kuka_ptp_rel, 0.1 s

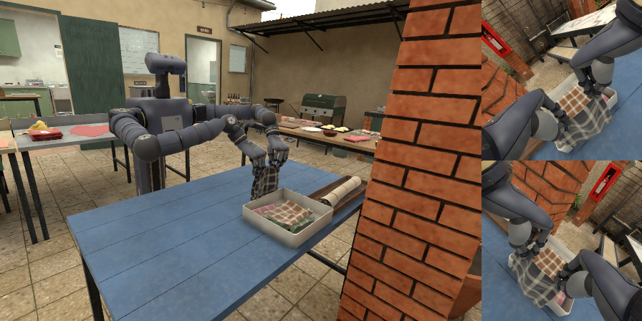R joints 83 18 -75 91 48 -78 68, 620 27 179, 8 15 -98, 99 10 10, 0, tips 14 41 125, 22 51 126, 2 50 127, -13 47 122, -28 49 109. L joints 95 42 -91 92 80 -51 33, 634 118 178, 2 -17 -98, -91 41 -9, 0, tips 16 -37 125, 21 -50 126, 9 -51 127, -13 -47 121, -27 -49 109. Torso joints 627. Base. Camera 1106 -750 529, -56 76 -32, 79 61 4

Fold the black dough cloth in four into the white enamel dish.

R: PTP_REL {A1 0.40, A2 -0.04, A3 -0.89, A4 -1.64, A5 0.39, A6 1.75, A7 -0.57}
L: PTP_REL {A1 -0.44, A2 -1.07, A3 0.11, A4 -2.07, A5 0.49, A6 0.50, A7 -1.24}
SET_torso({t1 0.9})
